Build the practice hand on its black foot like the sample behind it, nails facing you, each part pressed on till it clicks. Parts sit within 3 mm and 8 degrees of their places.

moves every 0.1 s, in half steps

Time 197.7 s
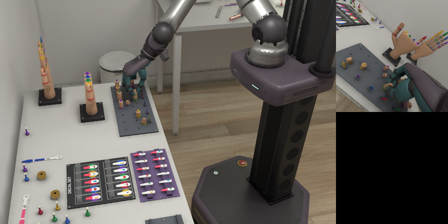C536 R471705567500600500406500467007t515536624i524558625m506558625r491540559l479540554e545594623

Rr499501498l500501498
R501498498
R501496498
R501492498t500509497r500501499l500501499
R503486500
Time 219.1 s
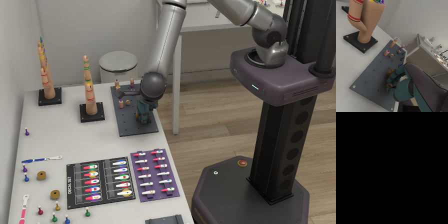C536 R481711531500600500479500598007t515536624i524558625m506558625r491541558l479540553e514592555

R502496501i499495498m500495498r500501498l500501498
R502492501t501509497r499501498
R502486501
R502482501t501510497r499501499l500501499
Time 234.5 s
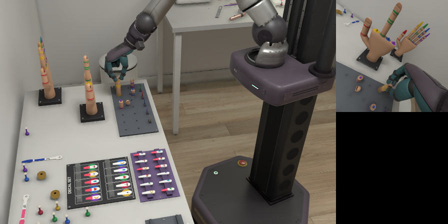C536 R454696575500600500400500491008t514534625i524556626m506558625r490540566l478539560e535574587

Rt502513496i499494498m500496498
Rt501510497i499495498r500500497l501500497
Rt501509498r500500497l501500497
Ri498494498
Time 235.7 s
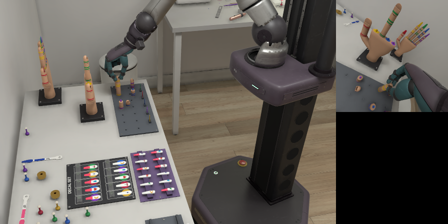C536 R454695575500600500400500490007t515536625i524557626m506558625r490541557l478540552e536574589

R502482501e520508547
R502476501e523506549
R500464500t501510496r499502499l500501500e530504550
R501450498t501511496e540500550
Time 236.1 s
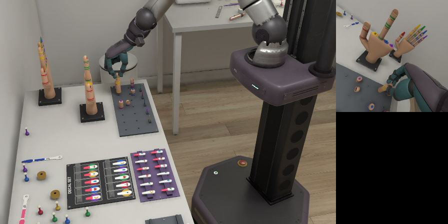C536 R454692576500600500400500491007t515536625i524557626m506558625r490542556l478541551e540575597

R503428500i499493497e552496551
R503408500m500495498e560492547
R503388500e568488540
R501376496t502511497e566486529
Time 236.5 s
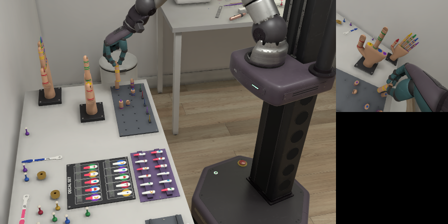C536 R454677576500600500400500491006t514536624i525556626m506558625r490543556l478542551e550574605

R495370484e552484514
R487374468500498500500t502512497e533484499
R473386445500496500500t502512496
R465398427
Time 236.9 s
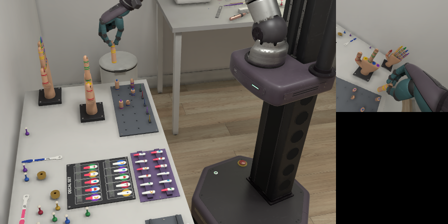C536 R452656571500600500401500490006t514536625i525556626m506558625r489543556l478542551e556571605

R456408411498496499500
R454416404498496499500
R452420403499494502500e447506464
R452426403e442510460
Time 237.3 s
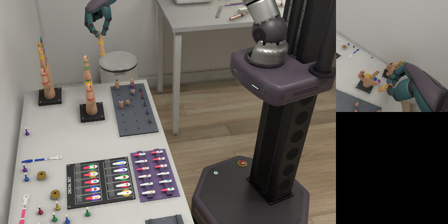C536 R444641555500600500401500487006t514536624i525556626m506558625r489543556l478542551e549571599

R453452406499496502500
R456490411500496500500
R469544437
R485584467
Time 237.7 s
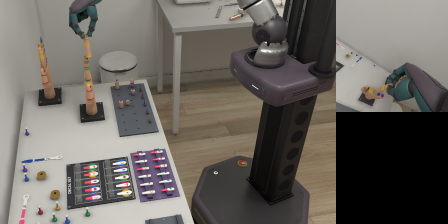C536 R436637540500600500401500485006t514536624i525556626m506558625r489543556l478542551e539574592

R497600490e471520499
R501592498
R503572500
R503550500
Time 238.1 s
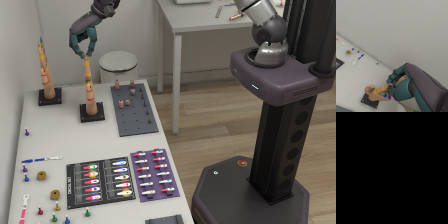C536 R435654538500600500401500485006t514536624i525556626m506558625r489543556l478542551e534577591

R503528500t503512497i498493498m500494498
hold
hold
R502498501
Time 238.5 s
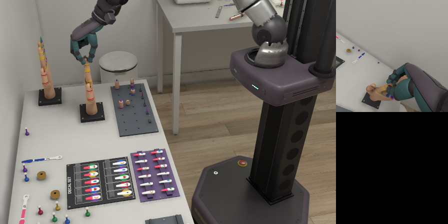C536 R435657538500600500401500485006t515536625i525557626m507558626r489543556l478542551e533578591

hold
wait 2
Rt502512496m499494497r500499500
hold
Rr500499500
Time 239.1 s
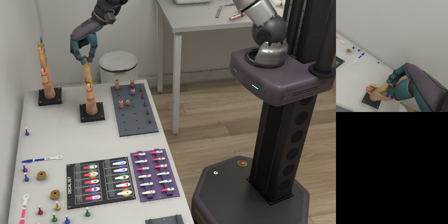C536 R435657538500600500401500485006t515536625i525557626m506558625r490542556l478542551e533578591

Rr500499500
Rm500495498
Rr500499501
hold
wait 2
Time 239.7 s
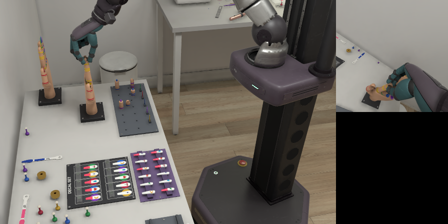C536 R435657538500600500401500485006t515536625i525557626m506558625r490541557l478542551e533578591

R502500501
R499502502
R499504502
R500506500
R503510500
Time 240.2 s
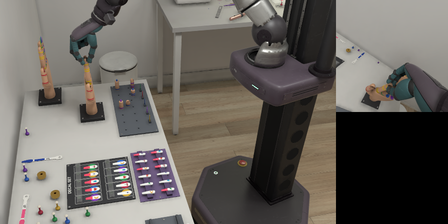C536 R435658539500600500401500485006t515536625i525557626m506558625r490541557l478542551e533578591

R503510500
hold
hold
hold
R502496501
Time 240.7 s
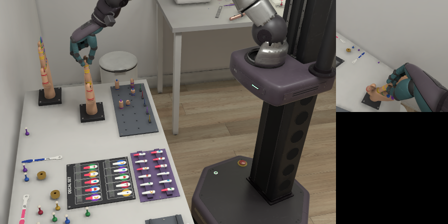C536 R435659538500600500401500484006t515536625i525557626m506558625r490541557l478542551e532578591

R502490501
hold
hold
hold
